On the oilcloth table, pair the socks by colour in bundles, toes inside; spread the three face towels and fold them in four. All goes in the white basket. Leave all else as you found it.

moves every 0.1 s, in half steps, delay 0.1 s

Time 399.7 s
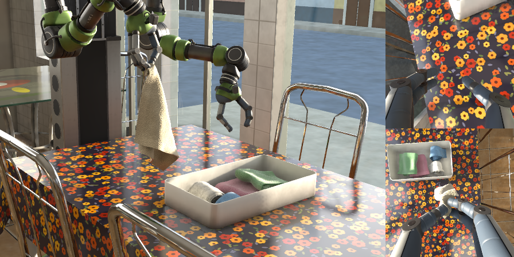C515 R472556644514597479422498437000t500490643i512505645m488505646e400547698 L543620725531590468407523472046t500532645i512469647m488469647e465550782

R582494558513510505500
R584498558511508504500
R582498558511506504500
R582498558511506504500
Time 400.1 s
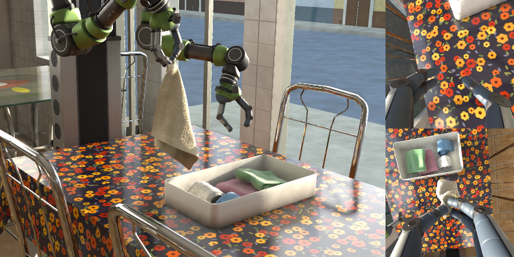C515 R487555655509599486418499443000t500490643i512505645m488505646e409545696 L543620725531590469407523472046t500532645i512469647m488469647e465550782

R580498556511506506500
R577498553511504506500
R570498547511502504500
R555498538509502504500
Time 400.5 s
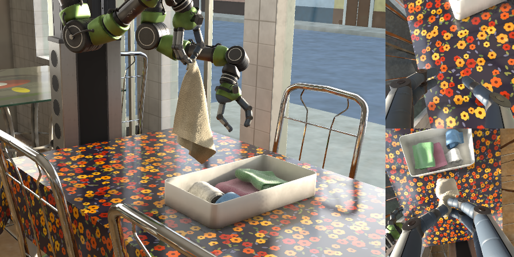C515 R502555664504600493416499446000t500490643i512504644m488505646e419542696 L543620725531590468407523472046t500532645i512469647m488469647e465550782

R539498529
R521496519
hold
R499498504
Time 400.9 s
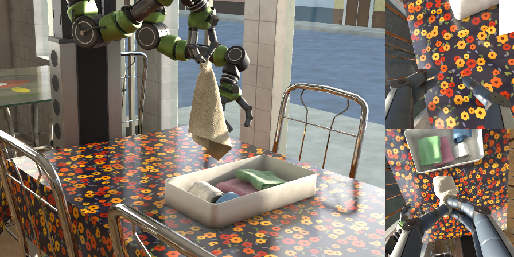C515 R510555670502600497415500447000t500490643i512504644m488505646e425539696 L543620725531590468407523472046t500532645i512469647m488469647e465550782

hold
hold
hold
hold
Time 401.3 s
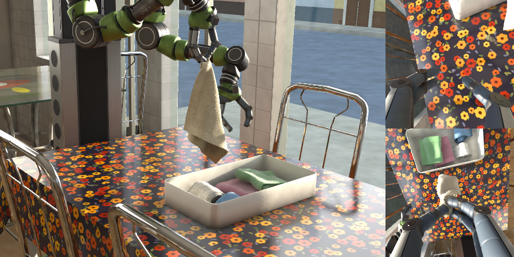C515 R510555670502600497415500447000t500490643i512504644m488505646e425539696 L543620725531590468407523472046t500532645i512469647m488469647e465550782

R496500499
R494500499
hold
hold
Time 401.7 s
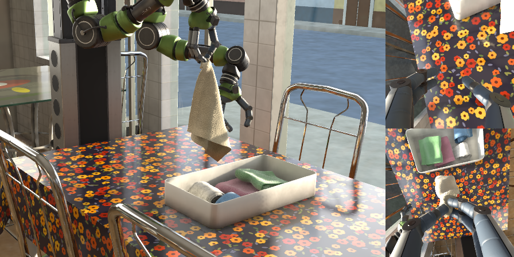C515 R510555670502600497415500447000t500490643i512504644m488505646e425539696 L543620725531590468407523472046t500532645i512469647m488469647e465550782

hold
hold
hold
hold
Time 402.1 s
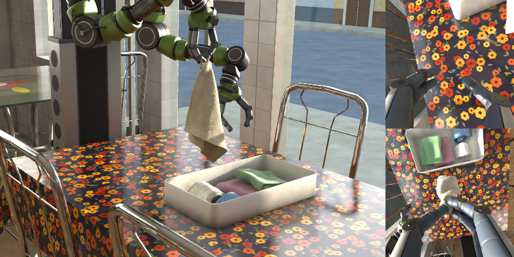C515 R510555670502600497415500447000t500490643i512504644m488505646e424539696 L543620725531590468407523472046t500532645i512469647m488469647e465550782

hold
hold
hold
hold
